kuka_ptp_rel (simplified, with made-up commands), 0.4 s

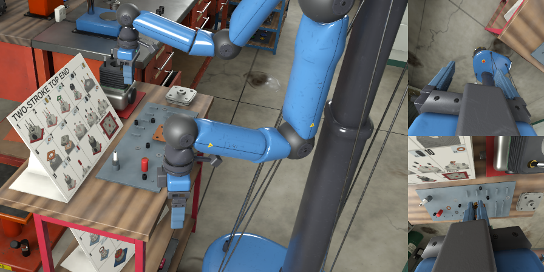R joints 2 21 86 0 -108 4, 559 -229 1001, 0 1 -100, -10 -99 -1, 10. L joints 26 -7 120 0 -113 -16, 347 347 990, 0 0 -100, 17 -99 0, 94. Torso joints 825. Base. Camera 309 1145 1775, -1 -81 -58, -100 -4 8

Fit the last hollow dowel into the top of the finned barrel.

R: PTP_REL {A1 7.97, A2 8.47, A3 -6.87, A4 -0.05, A5 -1.23, A6 0.85}
R: GRIP(0.0)
